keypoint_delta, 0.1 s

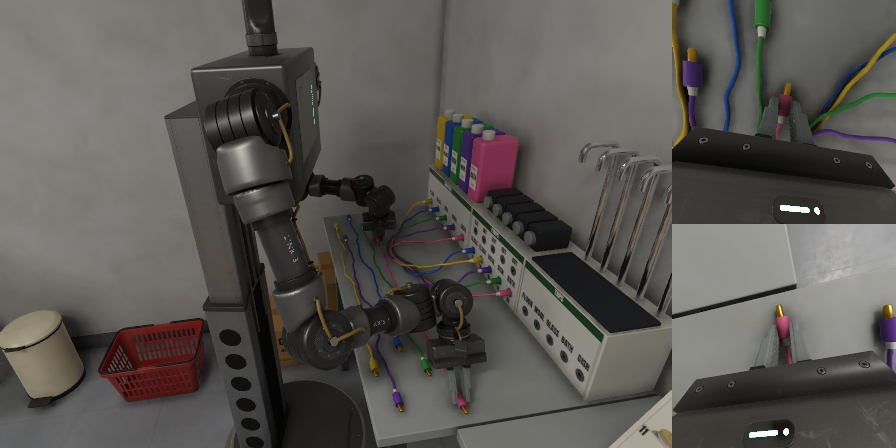R 219 728 586, 6 91 -42, -99 0 -14, 16. L 109 728 1270, -1 90 43, 100 0 2, 16. Base. Camera 745, -3 46 89, 100 6 0

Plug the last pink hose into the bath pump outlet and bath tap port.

R497491500494500500526501503 L499490497492501498524502501 B500500500
